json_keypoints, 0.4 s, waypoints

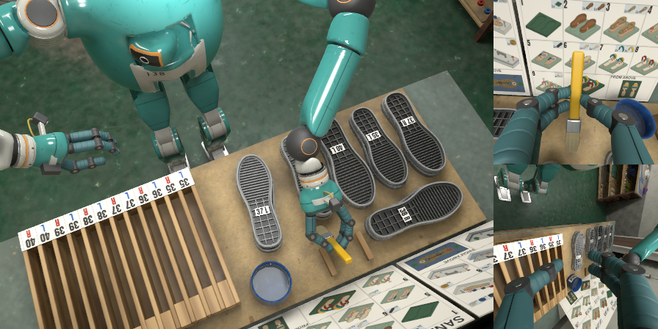R 397 -204 307, 1 71 -70, -1 70 71, 36, tips 0 -27 146, 12 26 147, -12 26 147. L 725 178 170, 81 0 -59, 0 -100 0, 10, tips 0 13 145, 12 -14 146, -12 -14 146. Base. Camera 842 -56 1118, -35 13 -93, 38 92 -2
{"right": {"points": [396.2, -288.8, 391.3, 397.0, -223.4, 286.8, 396.6, -183.9, 326.7], "thumb": [0.0, -27.3, 145.8], "index": [11.5, 26.0, 146.8], "middle": [-11.5, 26.0, 146.8]}, "left": {"points": [627.8, 178.0, 241.2, 724.6, 163.1, 170.3, 724.6, 193.1, 170.3], "thumb": [0.0, 13.2, 145.3], "index": [11.5, -13.7, 145.6], "middle": [-11.5, -14.1, 146.2]}, "base": [0.0, 0.0, 0.000]}

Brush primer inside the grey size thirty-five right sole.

{"right": {"points": [395.8, -289.0, 391.3, 396.7, -223.3, 287.0, 396.3, -184.1, 326.7], "index": [11.5, 25.7, 147.0], "middle": [-11.5, 25.7, 147.0]}, "left": {"points": [660.4, 62.7, 241.9, 762.3, 52.8, 178.4, 762.2, 72.8, 178.3], "thumb": [0.0, -9.5, 134.4], "index": [11.5, 4.9, 137.2], "middle": [-11.5, 3.9, 138.2]}, "base": [0.8, 0.9, 0.001]}
